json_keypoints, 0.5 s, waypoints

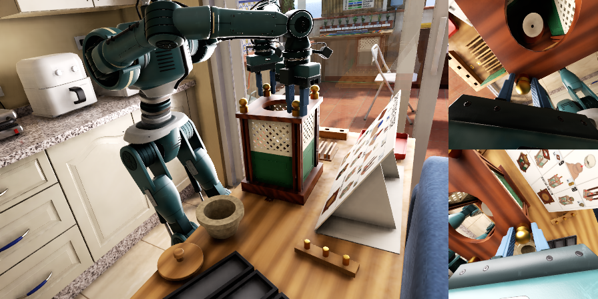R 583 -87 283, -1 0 -100, 91 -42 -1, 34. L 425 75 284, 0 0 -100, -70 -72 0, 34. Base. Camera 826 -791 536, -52 74 -43, 85 52 -12
{"right": {"points": [584.2, -87.0, 403.0, 558.7, -75.5, 283.3, 607.2, -98.2, 282.8]}, "left": {"points": [425.1, 74.6, 403.6, 405.9, 55.4, 283.7, 443.4, 93.8, 283.5]}, "base": [0.0, 0.0, 0.000]}

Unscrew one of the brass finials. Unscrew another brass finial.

{"right": {"points": [584.2, -87.2, 403.5, 573.8, -82.8, 283.6, 591.9, -91.2, 283.4]}, "left": {"points": [425.1, 75.1, 403.5, 417.8, 67.9, 283.5, 431.7, 82.2, 283.4]}, "base": [0.1, 0.0, 0.000]}
